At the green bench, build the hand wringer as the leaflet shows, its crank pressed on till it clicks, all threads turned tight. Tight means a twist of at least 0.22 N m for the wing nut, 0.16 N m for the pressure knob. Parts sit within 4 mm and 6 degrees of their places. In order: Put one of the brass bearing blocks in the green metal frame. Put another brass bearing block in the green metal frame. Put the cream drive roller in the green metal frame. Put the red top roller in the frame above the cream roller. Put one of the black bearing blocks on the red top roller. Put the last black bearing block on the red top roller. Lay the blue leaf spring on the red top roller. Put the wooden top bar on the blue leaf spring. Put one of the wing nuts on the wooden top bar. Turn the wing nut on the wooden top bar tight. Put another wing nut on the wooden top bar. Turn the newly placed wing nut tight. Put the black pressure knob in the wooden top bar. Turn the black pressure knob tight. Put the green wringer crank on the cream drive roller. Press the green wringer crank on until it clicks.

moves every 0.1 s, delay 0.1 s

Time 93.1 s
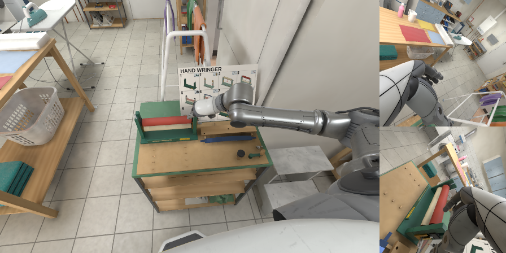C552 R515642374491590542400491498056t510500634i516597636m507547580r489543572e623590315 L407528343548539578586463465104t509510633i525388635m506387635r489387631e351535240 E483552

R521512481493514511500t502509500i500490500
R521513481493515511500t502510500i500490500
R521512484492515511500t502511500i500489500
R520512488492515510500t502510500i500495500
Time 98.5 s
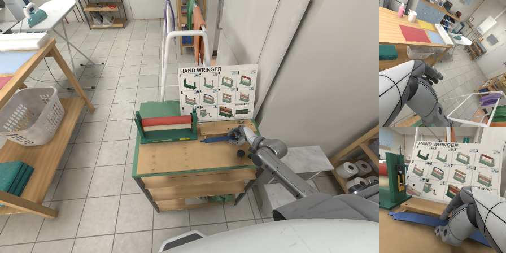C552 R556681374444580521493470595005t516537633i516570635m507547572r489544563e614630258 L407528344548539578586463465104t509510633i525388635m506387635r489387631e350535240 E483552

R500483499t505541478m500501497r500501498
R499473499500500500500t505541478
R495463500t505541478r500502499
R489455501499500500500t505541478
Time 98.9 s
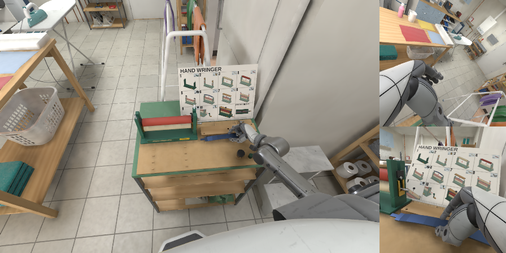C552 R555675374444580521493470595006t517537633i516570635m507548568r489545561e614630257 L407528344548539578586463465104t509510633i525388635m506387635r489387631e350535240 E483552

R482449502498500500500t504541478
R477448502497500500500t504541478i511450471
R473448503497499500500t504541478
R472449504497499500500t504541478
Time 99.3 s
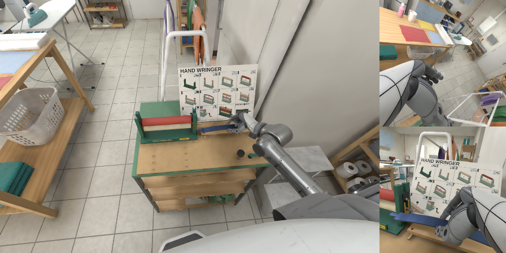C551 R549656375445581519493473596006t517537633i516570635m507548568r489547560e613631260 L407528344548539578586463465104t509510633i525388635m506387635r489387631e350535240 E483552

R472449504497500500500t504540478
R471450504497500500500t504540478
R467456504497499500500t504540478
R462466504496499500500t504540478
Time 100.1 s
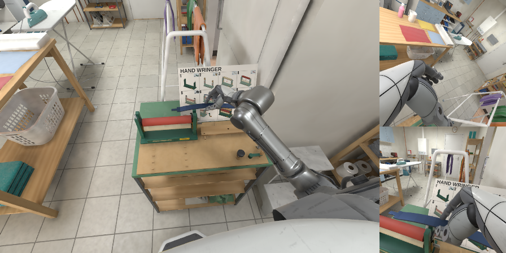C552 R519626379445583510492484598006t517537633i516570635m507548568r489547560e598632289 L407528344548539578586463466104t509510633i525388635m506387635r489387631e350535240 E483552

R444502507494499499500t503540478i511450470
R446506507494500500500t503540478
R448509507495500500500t503540478
R451512506495500500500t503540478
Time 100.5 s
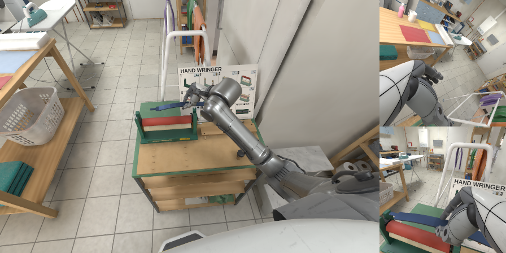C552 R496628382446584501492493599006t516537633i516570635m507548568r489547560e579633301 L407528344548539578586463466104t509510633i525388635m506387635r489387631e351535240 E483552

R459515505496500500500t503540478
R472517503497500500500t503540478
R486515502t503540478
R496511500t503540478
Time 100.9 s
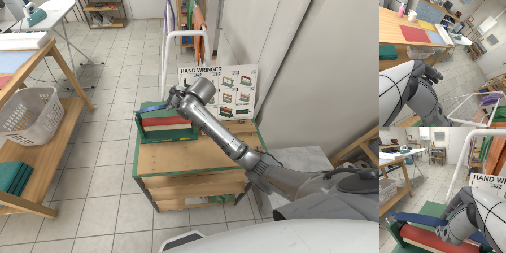C552 R478635384446584495491500600006t517537633i516570635m507548568r489547560e564633305 L407528343548539578586463466104t509510633i525388635m506387635r489387631e351535240 E483552

R501507499t502540478
Rt502540478
Rt502540479
Rt502540479
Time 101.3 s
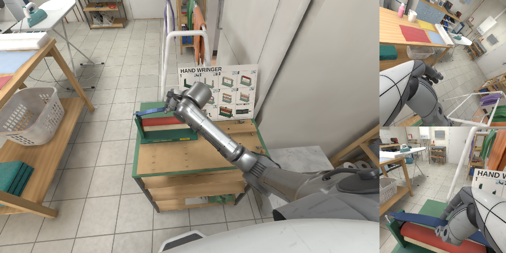C552 R477638385446584496491500600006t517537633i516570635m507548568r489547560e564634304 L407528343548539578586463465104t509510633i525388635m506387635r489387631e351535240 E483552

Rt502540479
Rt502540479
Rt502540479
R503498500t502540479
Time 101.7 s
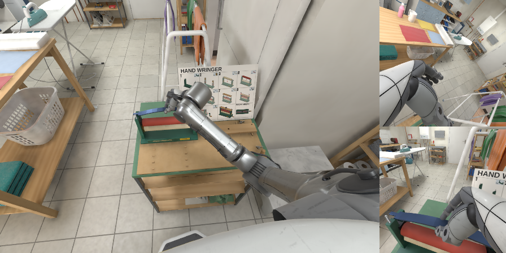C552 R477638385446584496491500600006t516537633i516570635m507548568r489547560e564634304 L407528343548539578586463465104t509510633i525388635m506387635r489387631e351535240 E483552

Rt502540479
Rt502540479
Rt502540479
Rt501540479
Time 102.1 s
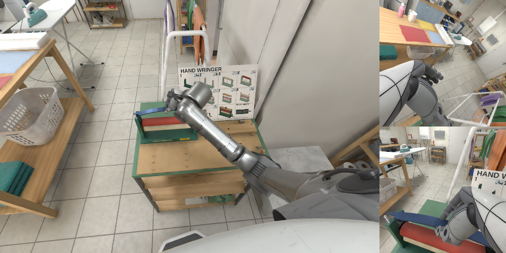C552 R478638385446584496491500600006t516537633i516570635m507548568r489547560e564634304 L407528343548539578586463465104t509510633i525388635m506387635r489387631e351535240 E483552

Rt501540479
R502499498t501540479
R502500498t501540479
R501501498502500501500t501540479
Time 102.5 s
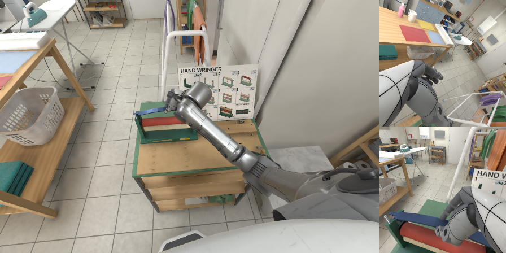C552 R478638385446584496491500600006t516537633i516570635m507548568r489547560e564634304 L407528343548539578586463465104t509510633i525388635m506387635r489387631e351535240 E483552

R501501498503500501500t501540479
R501502498503500501500t501540479
R501502498503500501500t501540479
R501503498t501540479
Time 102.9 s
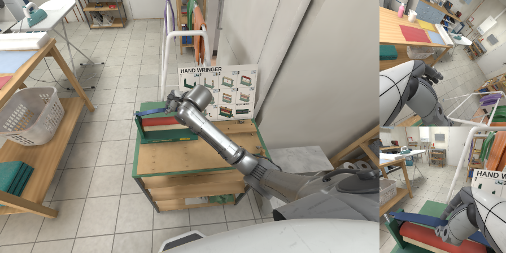C552 R478639384445584499491496600006t516537633i516570635m507548568r489547560e565635302 L407528343548539578586463465104t509510633i525388635m506387635r489387631e351535240 E483552

R502504498502500501500t501540479
R502505499t500540479i510449469
R501505499t500540479
R501503499t500540479
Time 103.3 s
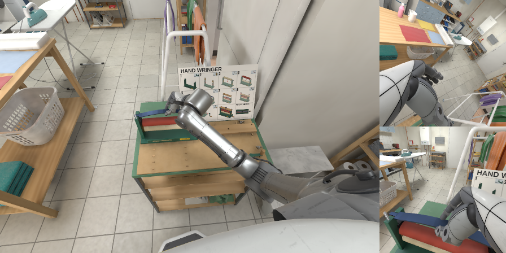C552 R478641384445583500491494599006t516537633i517570635m507548568r489547560e565636300 L407528344548539578586463465104t509510633i525388635m506387635r489387631e351535240 E483552

R501502499t500540479
Rt500540479
Rt500540479
Rt500540479
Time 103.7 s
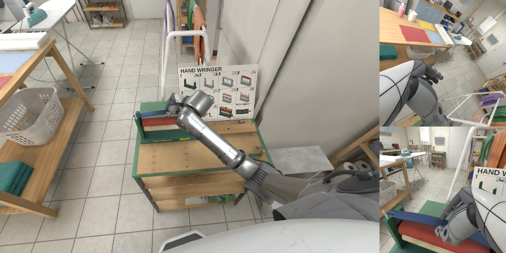C552 R477642384445583501492494599006t516537633i517570635m507548568r489547560e565636299 L407528344548539578586463465104t509510633i525388635m506387635r489387631e351535240 E483552

Rt500540479
Rt500539479
R502500499t500539479
R502501499t500539479
R502504499t500539479
R502506499500499500500t500539479
R502507499t500539479
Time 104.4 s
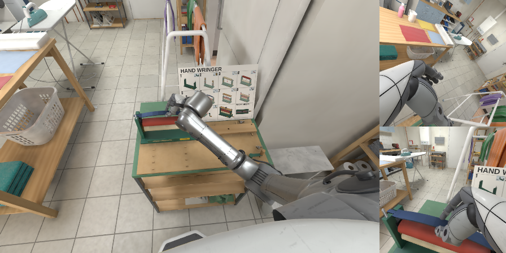C552 R478644384445583501492494599006t516537633i517570635m507548568r489547560e565637299 L407528344548539578586463465104t509510633i525388635m506387635r489387631e351535240 E483552

R503507499t500539479
R502506498t500539479
R502503498t500539479
R501500499t500539479
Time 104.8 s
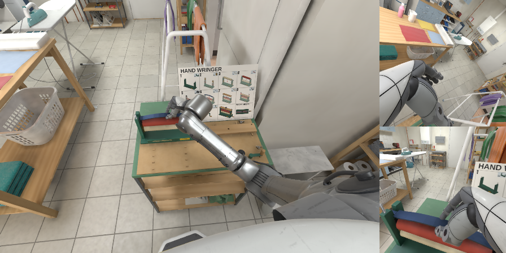C552 R478647384445583500491494599006t517537633i517571635m507548568r489547560e566637298 L407528344548539578586463465104t509510633i525388635m506387635r489387631e351535240 E483552

Rt500539480
Rt500539480
Rt500539480
Rt500539480
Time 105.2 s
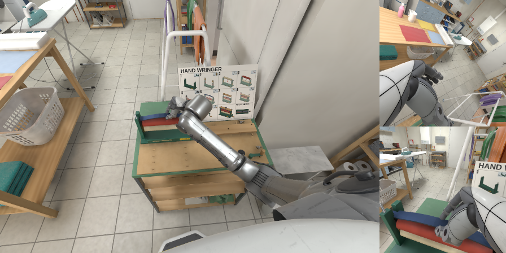C552 R478647384445583500491494599006t516537633i517570635m507548568r489547560e566637297 L407528344548539578586463465104t509510633i525388635m506387635r489387631e351535240 E483552

Rt499539480
Rt499539480
R501498499t499539479
Rt499539480
Rt499539480
Rt499539480
Rt499539480
R501499499t499521492i504471489
Rt500500499i500499500
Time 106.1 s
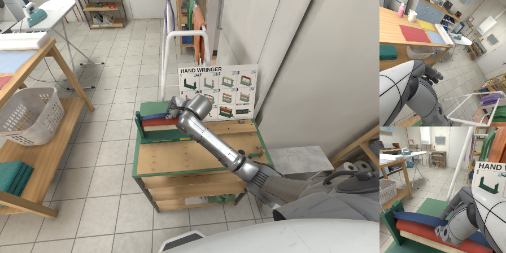C552 R478647384445583500491494599006t516537633i517570635m507548568r489547560e566637298 L407528344548539578586463465104t509510633i525388635m506387635r489387631e351535240 E483552

Rt500500499i501501500
Rt500501500i501501500
Rt500501500i501501500
Rt500499500
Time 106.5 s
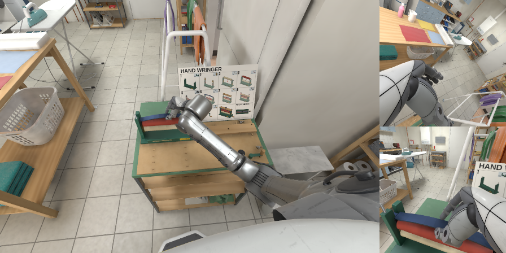C552 R478647384445583500491494599009t516535633i517573635m507548568r489547560e566637298 L407528343548539578586463465104t509510633i525388635m506387635r489387631e351535240 E483552

Rt499495500i500504500m500500501
Rt498488500i499509499m500499506r500498505
Rt498489501i499509500
Ri499504500m500500507r500499506
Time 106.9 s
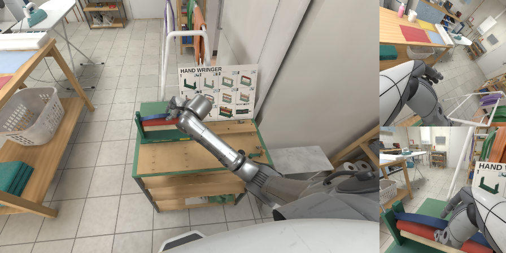C552 R478647384445583500491494599020t515527633i517579635m507548571r489545563e566637298 L407528344548539578586463465104t509510633i525388635m506387635r489387631e351535240 E483552

Ri500499500m499500506r500499506
Rm499500505r500499505
R502496499i500497500m500500503r500499504
R504492499m500500502
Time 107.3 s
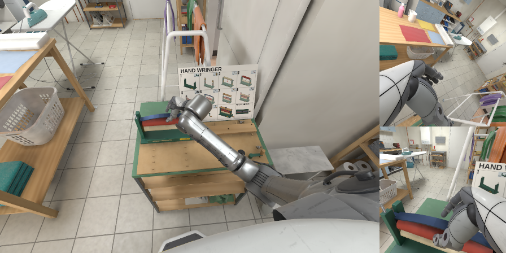C552 R478647384445583500491494599025t514523634i517580635m506547579r489544570e566637298 L407528344548539578586463465104t509510633i525388635m506387635r489387631e351535240 E483552

R506485499e505495508
R508478498
R508477498
R507481498
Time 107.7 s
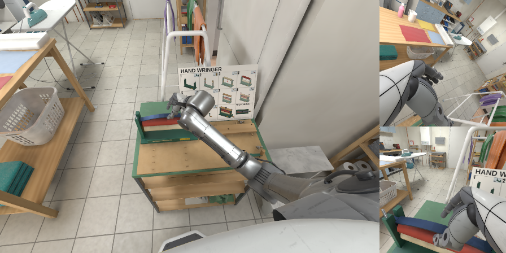C552 R480640384445583500491494599024t514523634i516579635m507547580r489544571e568636300 L407528344548539578586463465104t509510633i525388635m506387635r489387631e351535240 E483552

R505488499
R502493500
hold
hold
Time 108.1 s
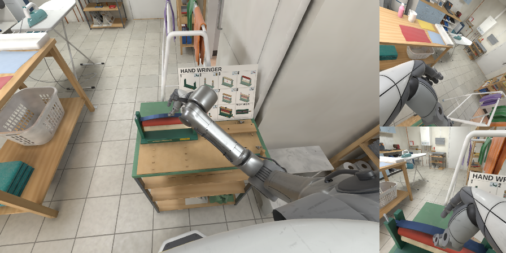C552 R481636384445583500491494599024t514523634i516579635m507547580r489544571e568635302 L407528344548539578586463465104t509510633i525388635m506387635r489387631e351535240 E483552

hold
R509499496t500496500i500504500
R519499492499500500500t499493500i500507500
R533499486t499490500i500510500
R544500482499500500500t498489500i499511500
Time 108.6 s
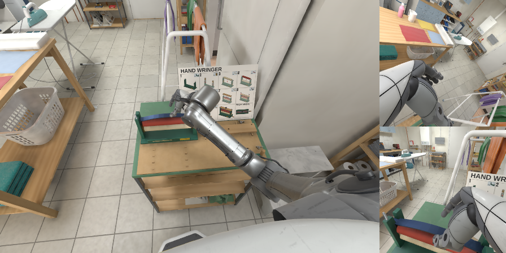C552 R486636382445583500491495599031t513518634i517584635m507547580r489544571e574636298 L407528344548539578586463465104t509510633i525388635m506387635r489387631e351535240 E483552

R552500481i500508500
R556499483499500499500
R558499489498500499500
R559500496
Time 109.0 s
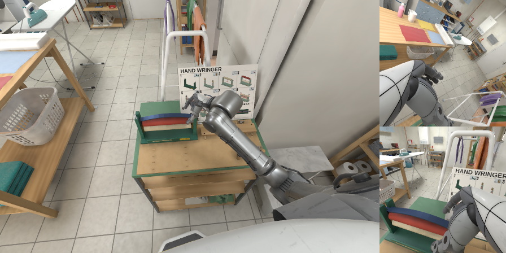C552 R503636375445584499491495599045t512509634i516593635m506547580r489544571e587636291 L407528344548539578586463465104t509510633i525388635m506387635r489387631e351535240 E483552

R559500501
R559501504499500500500
R555507507498500500500
R549516510
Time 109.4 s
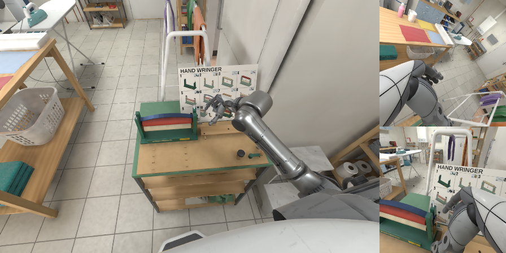C552 R527637375445584498491497600046t512508634i516593635m506547580r489544571e605631284 L407528344548539578586463465104t509510633i525388635m506387635r489387631e351535240 E483552

R542529514
R536538516499500499500
R533543518
R531545519
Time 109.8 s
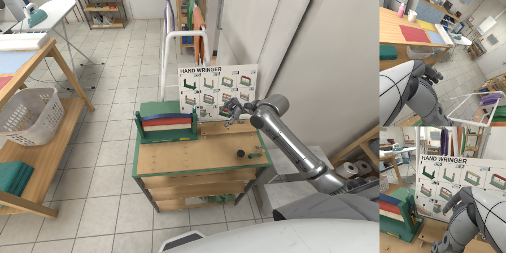C552 R546650382446584495490499600046t512508634i516593635m506547580r489544571e615625280 L407528344548539578586463465104t509510633i525388635m506387635r489387631e350535240 E483552

R530544518500501500500
R527540516
R521531512
R514520507
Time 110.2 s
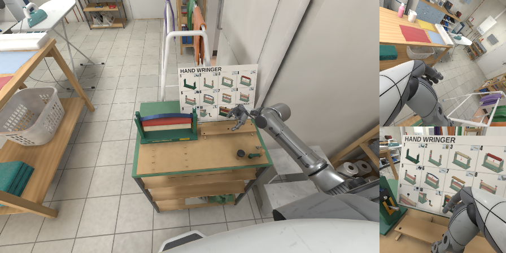C552 R558667389445583495491500600046t512508634i516593635m506547580r489544571e615624282 L407528344548539578586463465104t509510633i525388635m506387635r489387631e350535240 E483552

R507510503
hold
hold
hold
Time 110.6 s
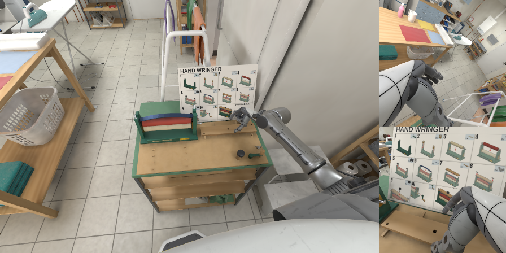C552 R561671391446584496491499600046t512508634i516593635m506547580r489544571e615624282 L407528344548539578586463465104t509510633i525388635m506387635r489387631e350535240 E483552

hold
hold
R499499499
hold
hold
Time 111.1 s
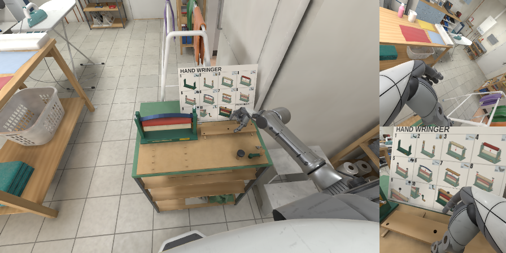C552 R560671391446584496491499600046t512508634i516593635m506547580r489544571e615624282 L407528344548539578586463465104t509510633i525388635m506387635r489387631e350535240 E483552

hold
R499503499
R498508499
R496514499
R495517499
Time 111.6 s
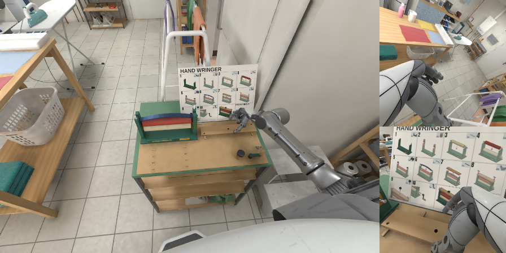C552 R560673391446584496491500600046t512508634i516593635m506547580r489544571e614625283 L407528344548539578586463465104t509510633i525388635m506387635r489387631e350535240 E483552

R494517498
R495515498
R497511499
R498507499
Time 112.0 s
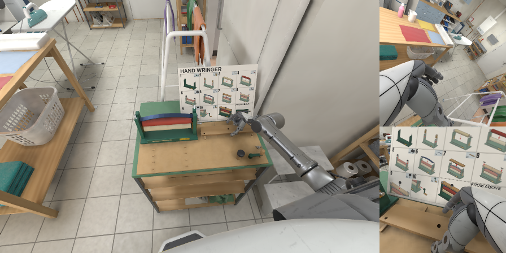C552 R557680390446584496491499600046t512508634i516593635m506547580r489544571e610627283 L407528344548539578586463465104t509510633i525388635m506387635r489387631e350535240 E483552

R499503499
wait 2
Ri500498500
Rt501504500i500495500
Rt501507500i500491500
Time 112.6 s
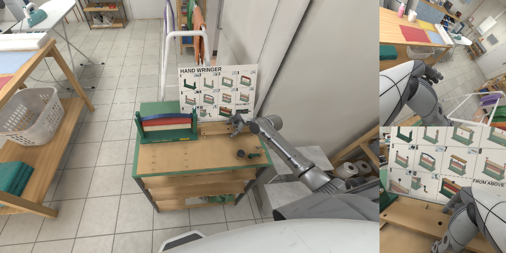C552 R557682390446584496491499600046t512508634i516593635m506547580r489544571e610628283 L407528344548539578586463465104t509510633i525388635m506387635r489387631e350535240 E483552

Rt502510500i500490500
Rt502509500i500495500
Rt499501500i500496500
Rt501519497i502478496m500500497r500500498
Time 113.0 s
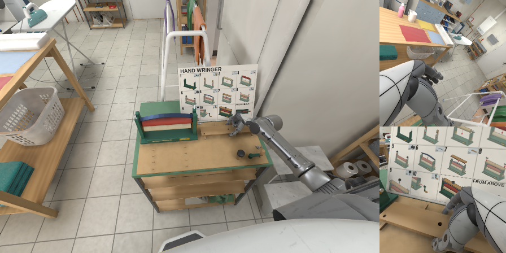C552 R557682390446584496491499600034t513516634i516585636m506547580r489544571e610628283 L407528344548539578586463465104t509510633i525388635m506387635r489387631e350535240 E483552

Rt503538490i505460488r500500497
Rt504547484i506454482m500500496r500500497
Rt504545484m500500497r500500497
Rt505546484i504453481m500500497r500500497
Rt504542487i504456484m500500497r500500497
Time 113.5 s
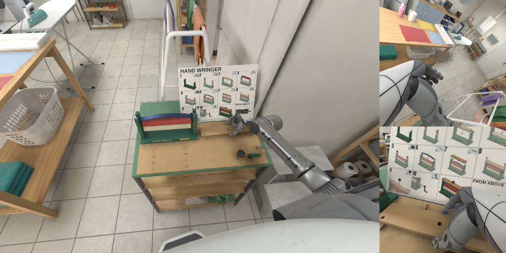C552 R557682390446584496491500600031t513519634i518583636m506547575r489544567e610628283 L407528344548539578586463465104t509510633i525388635m506387635r489387631e350535240 E483552

Rt503535490i503460487m500500497r500501497
Rt502528493i503467491m500500497r500501497
R501495499t501520496i503476495m500500497r500501497
R504490499t501515498i503482497m500500497r500501497
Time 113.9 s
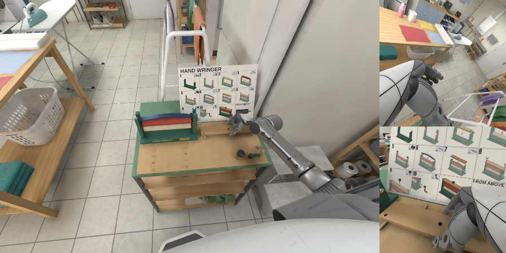C552 R557682390446584496491499600031t513518634i515583635m507547572r489545564e610628283 L407528344548539578586463465104t509510633i525388635m506387635r489387631e350535240 E483552

R509481500t501513498i502484498m500500497
R513473500t500515498m500501498r500501498
R514463500t501522496i502478495
R511457500t502530493i503470492
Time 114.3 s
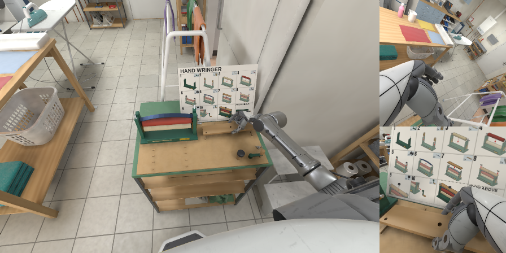C552 R560675390446584496491499600033t513516634i516583636m507548568r489546561e613625282 L407528344548539578586463465104t509510633i525388635m506387635r489387631e350535240 E483552

R502451500t503533492i504468491
R494448499t502533492
R489445499t502532492
R488444499t502531493
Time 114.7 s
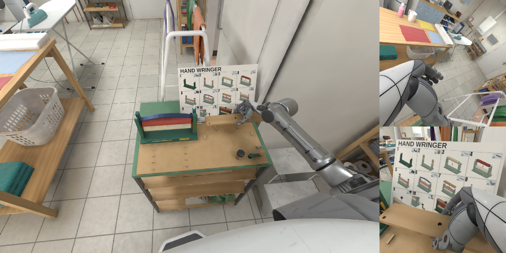C552 R561657391446584496492499600032t513517634i517582635m507548568r489546560e619620283 L407528344548539578586463465104t509510633i525388635m506387635r489387631e350535240 E483552

R486445498t502530493i503470492
R484449497t502529494i503471493
R476458497t502527494i502473493
R467470497t502526495
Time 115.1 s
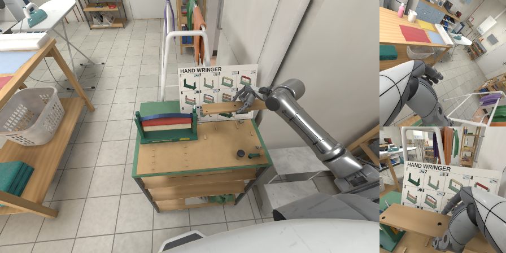C552 R556635390446584496492499600033t513517634i518582636m507548568r489546560e622615288 L407528344548539578586463465104t509510633i525388635m506387635r489387631e350535240 E483552

R455483496t502526495i502474494
R448492496t502525495
R444497495t502525495i503475494
R444499495t502525495
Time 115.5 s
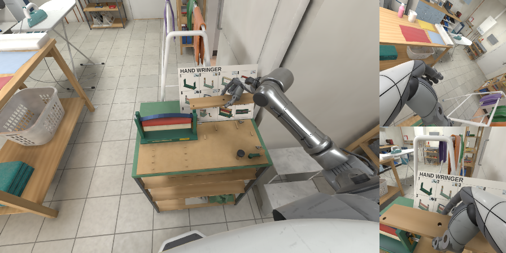C552 R539627389446584496491500600033t513516634i517582636m507548568r489546560e615617296 L407528344548539578586463466104t509510633i525388635m506387635r489387631e350535240 E483552

R444499494t502527495i502473494
R444498494t502528494i502472493
R445498495t502529494
R445499495t502528494
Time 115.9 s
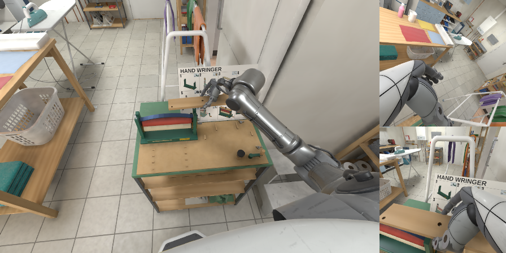C552 R516627387446584496491500600033t513516634i517582636m507548568r489546560e600623304 L407528344548539578586463466104t509510633i525388635m506387635r489387631e351535240 E483552

R445499495t503527494i503473493
R445500494t502527494
R448501495t502526495
R454502495t502527495i502474494
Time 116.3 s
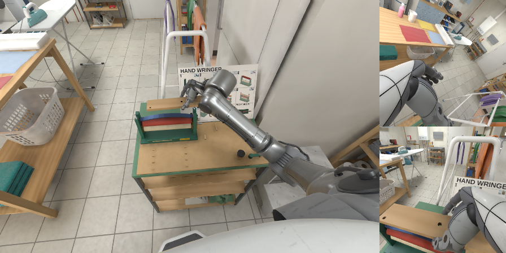C552 R493627386446584495491500600033t513516634i517582635m507548568r489546560e582626310 L407528344548539578586463466104t509510633i525388635m506387635r489387631e351535240 E483552

R466506496t502527495
R479510497t502527495
R492511498t502526495
R499508499t502526495
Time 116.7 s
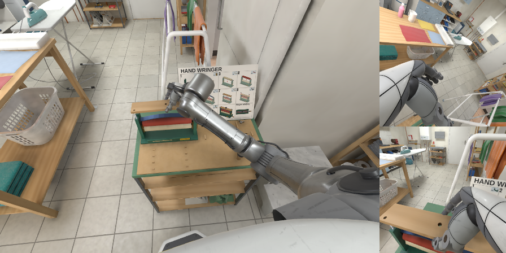C552 R478630385446584495491500600033t513516634i516582635m507548568r489546560e570628312 L407528343548539578586463466104t509510633i525388635m506387635r489387631e351535240 E483552

R502504499t502526495
Rt502526495i503475494
Rt502526495
Rt502526495
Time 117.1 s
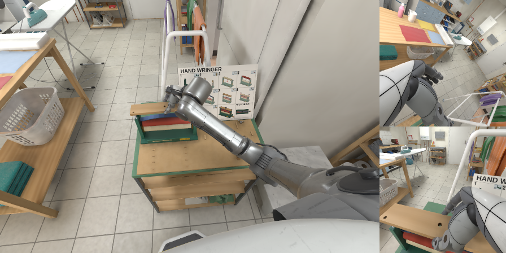C552 R477633384446584496491500600033t513516634i516582635m507548568r489546560e569629311 L407528343548539578586463465104t509510633i525388635m506387635r489387631e351535240 E483552

Rt502526495
Rt502527495
R503499500t502527495
Rt502526495
